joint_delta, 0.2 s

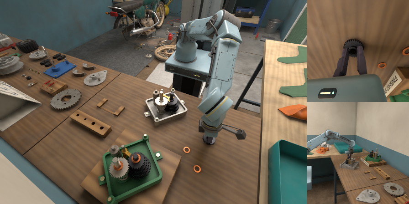R joints -38 63 -29 61 20 75 62, 658 319 24, -4 17 -98, 98 20 0, 22. Torso joints 521. Base. Camera 1006 273 538, -60 -35 -72, -48 88 -3

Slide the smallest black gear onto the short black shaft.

R502459495531482515485479 B500500500
